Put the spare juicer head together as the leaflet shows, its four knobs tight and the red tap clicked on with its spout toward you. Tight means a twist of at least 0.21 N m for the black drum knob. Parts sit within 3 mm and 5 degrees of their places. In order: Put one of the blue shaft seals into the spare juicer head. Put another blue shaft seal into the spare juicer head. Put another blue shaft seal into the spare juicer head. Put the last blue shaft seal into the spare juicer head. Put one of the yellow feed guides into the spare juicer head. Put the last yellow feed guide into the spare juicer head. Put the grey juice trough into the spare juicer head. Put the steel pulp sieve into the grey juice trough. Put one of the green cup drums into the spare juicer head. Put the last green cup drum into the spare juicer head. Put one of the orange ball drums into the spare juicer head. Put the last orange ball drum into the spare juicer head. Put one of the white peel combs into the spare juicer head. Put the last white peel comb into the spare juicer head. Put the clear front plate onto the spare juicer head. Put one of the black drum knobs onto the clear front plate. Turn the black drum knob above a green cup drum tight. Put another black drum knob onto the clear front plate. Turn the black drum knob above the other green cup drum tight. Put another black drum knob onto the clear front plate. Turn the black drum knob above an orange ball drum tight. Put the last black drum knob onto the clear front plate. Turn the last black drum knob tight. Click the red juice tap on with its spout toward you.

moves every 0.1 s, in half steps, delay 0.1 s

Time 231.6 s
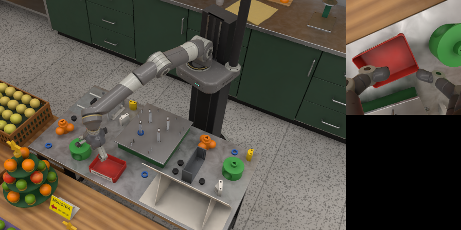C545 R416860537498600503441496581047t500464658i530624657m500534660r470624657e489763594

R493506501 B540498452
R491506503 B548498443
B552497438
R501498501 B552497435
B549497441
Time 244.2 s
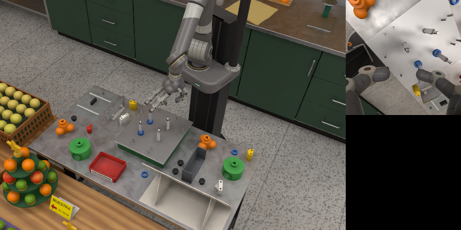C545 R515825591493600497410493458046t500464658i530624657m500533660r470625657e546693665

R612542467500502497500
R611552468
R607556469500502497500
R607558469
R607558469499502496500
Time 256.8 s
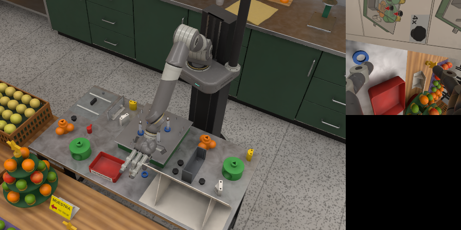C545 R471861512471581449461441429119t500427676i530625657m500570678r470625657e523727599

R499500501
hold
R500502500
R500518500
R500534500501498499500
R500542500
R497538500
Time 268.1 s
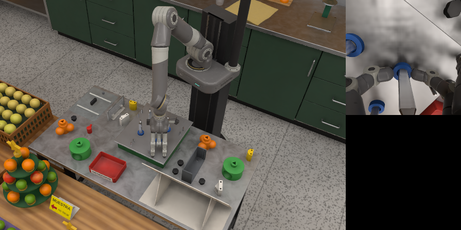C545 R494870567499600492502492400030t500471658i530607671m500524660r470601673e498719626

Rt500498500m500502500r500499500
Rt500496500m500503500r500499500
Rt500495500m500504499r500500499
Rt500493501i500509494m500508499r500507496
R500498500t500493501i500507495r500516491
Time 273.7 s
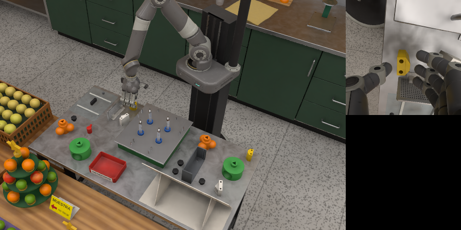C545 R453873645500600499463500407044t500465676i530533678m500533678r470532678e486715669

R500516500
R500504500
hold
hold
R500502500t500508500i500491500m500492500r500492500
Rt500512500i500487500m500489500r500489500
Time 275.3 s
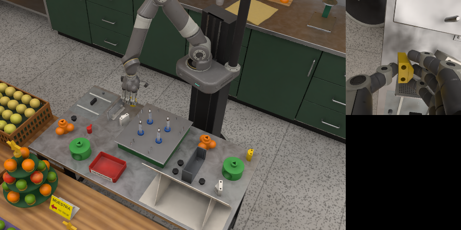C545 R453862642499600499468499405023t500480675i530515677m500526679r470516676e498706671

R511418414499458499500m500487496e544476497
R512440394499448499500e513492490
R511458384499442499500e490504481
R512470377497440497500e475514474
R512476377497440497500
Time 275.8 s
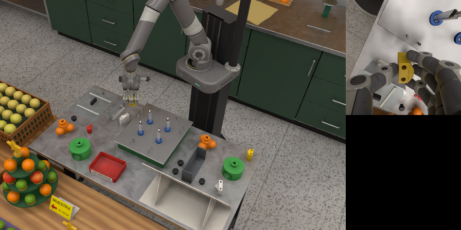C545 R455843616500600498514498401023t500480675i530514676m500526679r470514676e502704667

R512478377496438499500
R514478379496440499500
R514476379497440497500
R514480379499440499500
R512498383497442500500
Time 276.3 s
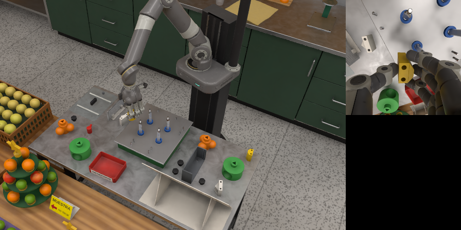C545 R458837581504600497567496425023t500480675i530514676m500526679r470514676e490713655

R510518396496450499500t500508498m500486496
R507544429497466500500
R503564463499482501500
R502556487497492500500
R500538497
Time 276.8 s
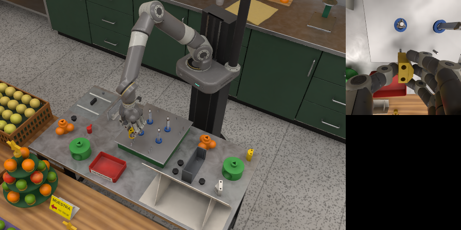C545 R460847561505600498588494453023t500480675i530514676m500526679r470514676e480725642

R500518503
hold
hold
hold
R499500501
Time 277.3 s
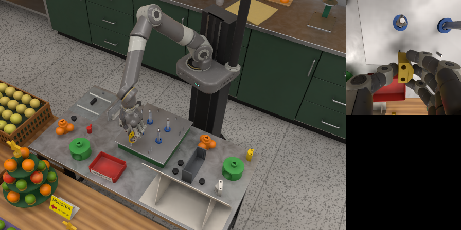C545 R460850561505600497588494453023t500480676i530513676m500526679r470514676e480726642

R499500501
R499500501i500499500m500485495r500499500
R499500501
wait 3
R499504501501502499500
R496508501500504497500
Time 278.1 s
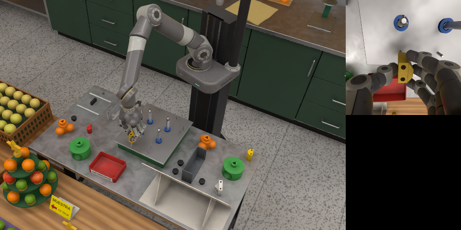C545 R460851561505600497588494453023t500479676i530513676m500525679r470514676e479727642

R496508501
R497508503499500499500
R500510500499500499500
R500510500
R500510500
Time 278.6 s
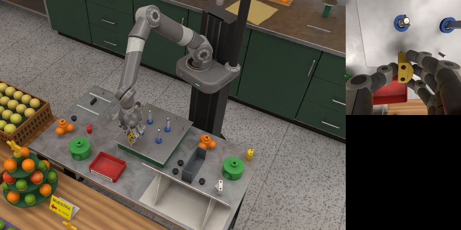C545 R459853562507600496587492451023t500479676i530513676m500525679r470514676e477728642

R500510500
R500510500
R500510500
R500510500
R500508500
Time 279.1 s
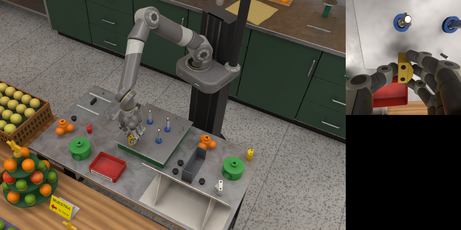C545 R459856562507600496587492451023t500479676i530513676m500525679r470514676e477730641

R500508500e493508501
R501510501
R500512500
R500510500
hold
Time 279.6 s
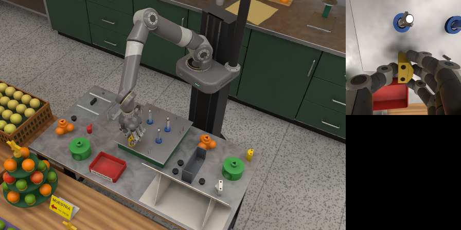C545 R459859562507600496587492451023t500479676i530513676m500525679r470514676e475732641

hold
Rt500506498m500488497r500499500
R500498500t500502499m500496499
Rt500499500i500501500m500501500r500501500
Rt500498500i500503500m500502500r500503500
Rt500497500i500504500m500503500r500504500
Rt500496500i500505500m500504500r500505500
Rt500491500i500513501m500507499r500512501
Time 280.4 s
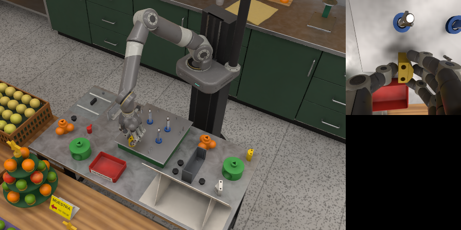C545 R459859562507600496587492451028t500477676i530516676m500528679r470516676e475732641

Ri500512501m500504499r500511501
Ri500510501m500500499r500509501
R501500499m500497500r500505501
Rm500497500
hold
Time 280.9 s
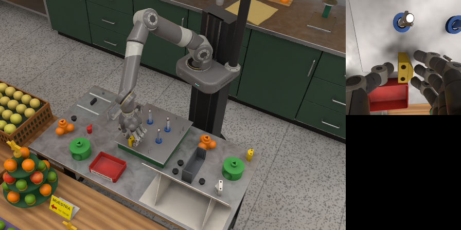C545 R460859561507600496587492451039t500469676i530528678m500531678r470528678e475732641

hold
R500472500t500497500i500504501m500503500r500504500
R503440500
R514414500
R531402501
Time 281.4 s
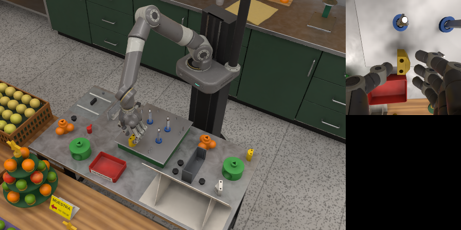C545 R461848561507600496587492451043t500466676i530532678m500532678r470532678e480725644

R564416497501498501500
R592442497501496501500
R610474496503496500500
R617498498503496500500e537476492
R619510496
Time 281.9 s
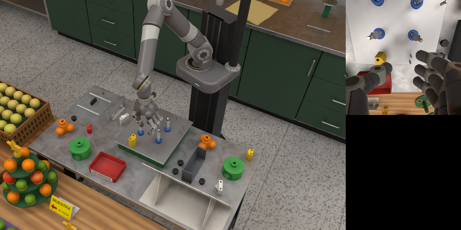C545 R486835560505600497588494454044t500465676i530532679m500533678r470533678e494713645

R617512498500496500500
R620514498500494500500
R620514498503496500500
R619512496503496500500
R619512496500496500500
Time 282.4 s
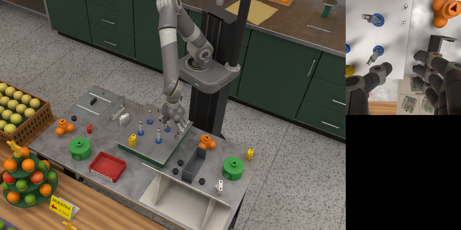C545 R519838559504600499590496457044t500465676i530532679m500533678r470533678e504709637

R619514499500496500500
R619514499500496500500
R619512496500496500500
R617512498500496500500
R617512498500496500500
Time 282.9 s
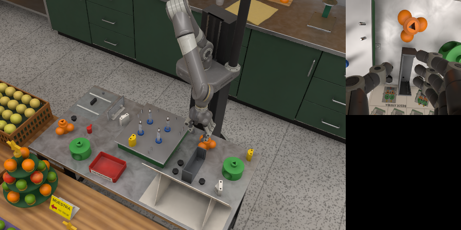C545 R552842558503600499592497460044t500465676i530532679m500533678r470533678e516709626

R619514496500496500500
R619514496500496500500e542520446
R617512498500494500500
R617512498500494500500
R619514499500496500500
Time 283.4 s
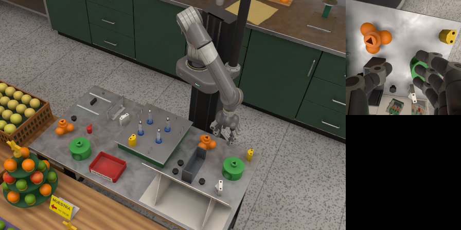C545 R585846557502600500593499464044t500465676i530532679m500533678r470533678e529715611

R617514498500496503500
R615516498
R605536499500496500500
R588556499
R557568498
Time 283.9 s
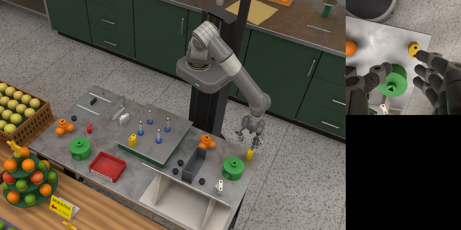C545 R615855556500600502594501467044t500465676i530532679m500533678r470533678e548726596

R527566499
R507552502
R497534500
R497516500
hold
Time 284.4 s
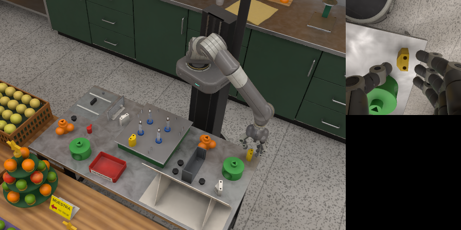C545 R618867556500600501594500467044t500465676i530532679m500533678r470533678e553733591

hold
hold
R499524501499498501500e502514490
R497546503
R497546503
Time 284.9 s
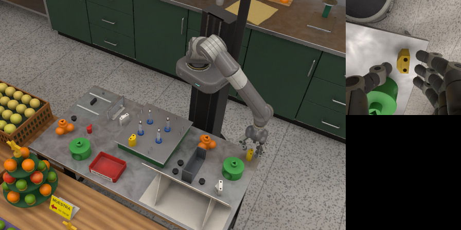C545 R618872556499600501595501468044t500465676i530532679m500533678r470533678e554736589

R500530500499498499500
R499514501
R499504501
hold
R500500500
Rt500504500i500495500m500495500r500496500
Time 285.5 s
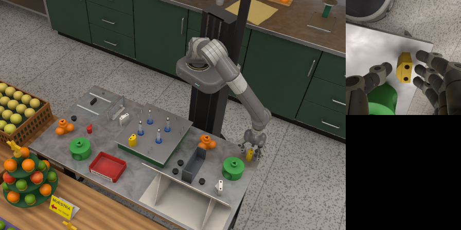C545 R618877556500600500595500469044t500465676i530532679m500533678r470533678e555738587

Rt500512500i500487500m500487500r500488500
R500502500t500512500r500488500
Rt500512500i500488500m500488500r500488500
Rt500502500r500495500
Rt500501499i500498499m500498499r500499500
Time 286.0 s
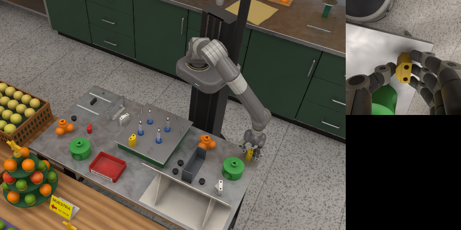C545 R618877556500600500595500469024t500475677i530519679m500522679r470519678e555738587

Rt500506498i500498499m500496498r500499499
R500496500t500511496i500497498m500494497r500497498
R497470500
R492440500m500493498
R465420498500502500500i500496499r500499500
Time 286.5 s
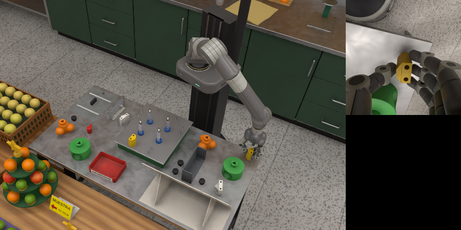C545 R617870556500600500595500469023t500476676i530519678m500523679r470518677e553734590

R432416496500504500500m500492498
R404434493t500510497r500498500
R386460494501504499500t500511496i500494498m500490497r500497499
R377476491501506499500r500496499
R374478491e423476541
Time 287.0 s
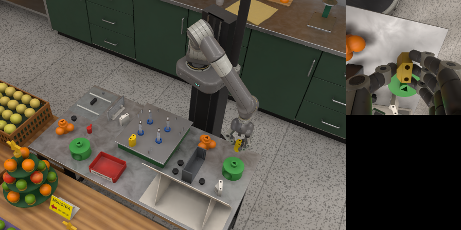C545 R591855554501600499594498465023t500477675i530518678m500523679r470518677e534720603

R376478492500504500500
R376480492500504500500
R376480492500504500500
R377480491500506500500
R377480491501506499500
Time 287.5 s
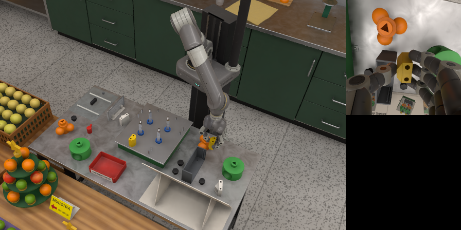C545 R556849552502600498592497462023t500477675i530518678m500523679r470517677e516714617

R376480492501504499500
R376478492500504500500
R377478491499504501500
R377478491500506500500
R377480491e454510530
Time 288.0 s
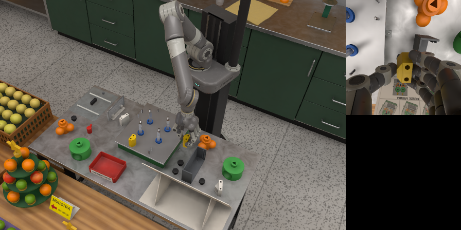C545 R522843551504600498591496458023t500477675i530518678m500523679r470517677e503714629

R377480491500504500500e454514527
R378480492500504500500
R378486492500506500500
R387498492
R417530494
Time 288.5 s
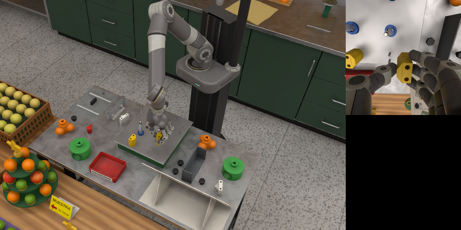C545 R488839549505600498589495454023t500477675i530518678m500523679r470517677e491719635

R452554496499502501500
R480554497
R496538499
R501518501
hold
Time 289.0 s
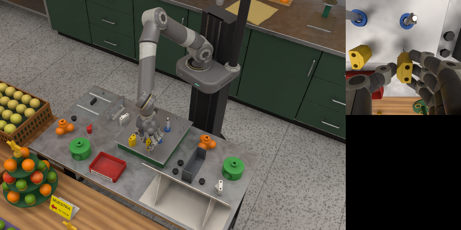C545 R482850548504600497588495454023t500477675i530518678m500523679r470517677e486725631

R500500500500500500500
R500500500
hold
Rm500489496r500498499
hold
R500504503500502500500
R501508504
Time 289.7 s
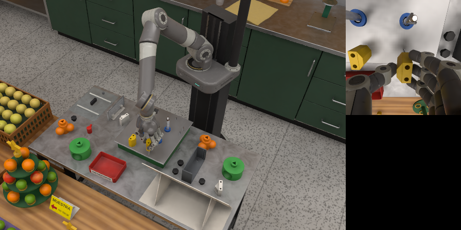C545 R482851548504600497588495453023t500477675i530518678m500523679r470517677e486725631

R501508504500502500500
R501508504
R500510503500502500500
R500512500
R500510500
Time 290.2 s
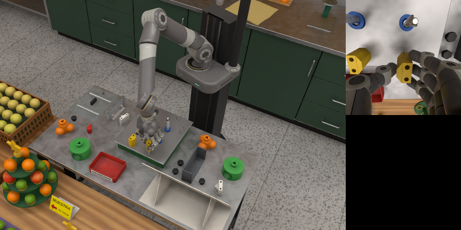C545 R482853549504600497587495452023t500477675i530518678m500523679r470517677e486726630

R500510500
R500510500
R500510500
R500510500
R500510500
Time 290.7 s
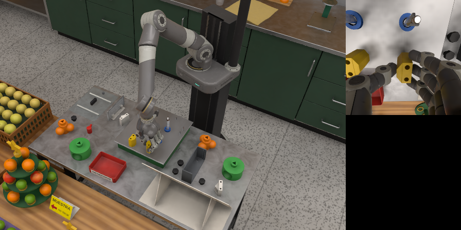C545 R482856549504600497587495452023t500477675i530518678m500523679r470517677e485727629

R500510500
R501510501
R501510501
R500508500
R500506500
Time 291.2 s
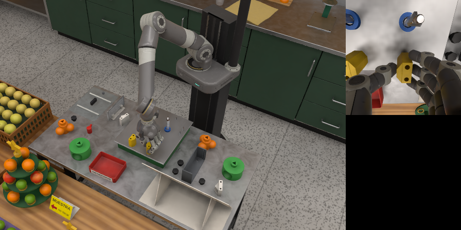C545 R482859549504600497587495452023t500477675i530518678m500523679r470517677e484729628

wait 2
R500498500t500508498i500496499m500491498
Rt500503499i500499499m500497499r500499500
Rt500499500i500501500m500501500r500501500
R500498500t500498500i500502500m500502500r500502500
Rt500497500i500503500m500503500r500504500
Rt500496500i500504500m500504500r500505500
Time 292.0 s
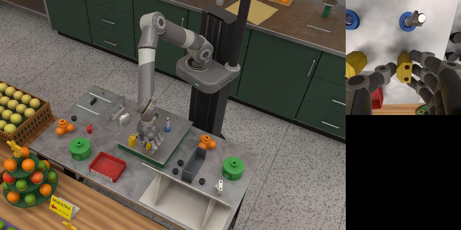C545 R482859549504600497587495452027t500475676i530520678m500525679r470518677e484729628

Rt500493500i500511500m500506500r500511501
R500498500t500502500i500502500m500496499r500503501
R500478500t500504499i500498499r500499500
R501454501t500502500i500498500m500496499r500499500
R514428500t500504499i500497499m500497499r500498499
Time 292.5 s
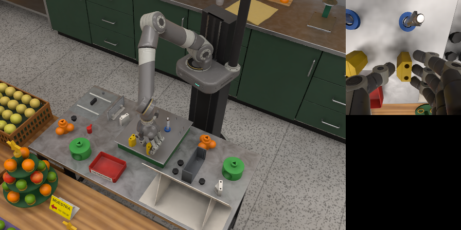C545 R482856549504600497587495452027t500474676i530524678m500524678r470524678e486726630

R531414495499500499500t500511496i500494498m500494498r500494498e525460529
R562436487497498494500t500501500i500499500m500499500r500499500
R592472480497498491500t500506499i500497500m500497500r500497500
R609496478497498491500t500496502i500502501m500502501r500502501
R612504475497498491500r500501501
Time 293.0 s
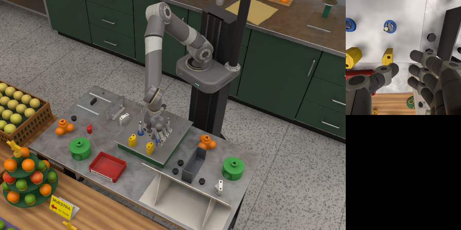C545 R498841546508600495587490452018t500479674i530521677m500521677r470521677e493719632

R612508478496498490500
R609510478496498490500
R604520481496498490500
R595532483496498493500
R565546487497500494500
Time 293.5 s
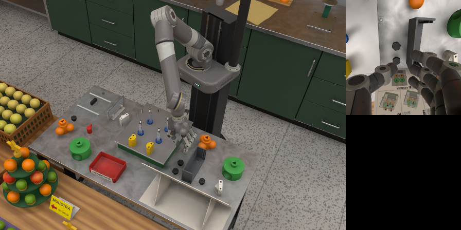C545 R529845539516598492587482455023t500476675i530522678m500522678r470522678e498721622

R535558494
R511552497
R501536501
R499518501
R499506501
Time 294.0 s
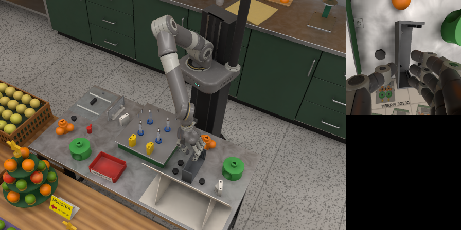C545 R536857538518598491587480455023t500476675i530522678m500522678r470522678e497727615

hold
hold
R497526500499498499500
R496550499
R497550500499500499500
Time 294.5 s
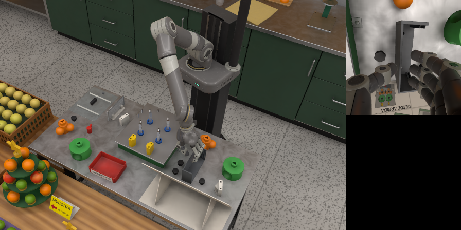C545 R535863537519598491587479456023t500476676i530522678m500522678r470522678e496730613

R500534500
R501516501
R499504501
hold
hold
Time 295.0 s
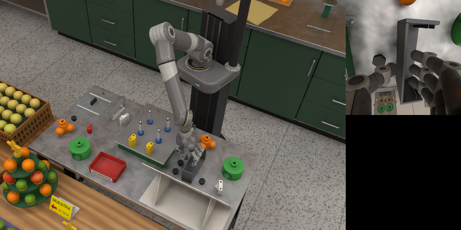C545 R535868538519598490587479455023t500476676i530522678m500522678r470522678e496732611

Rt500503500i500497500m500496500r500496500
Rt500504500i500496500r500495500
R500500500i500496500m500495500r500495500
Rt500504500i500496500m500495500r500495500
Rt500504500i500496500m500495500r500495500
Rt500504500i500496500m500495500r500495500
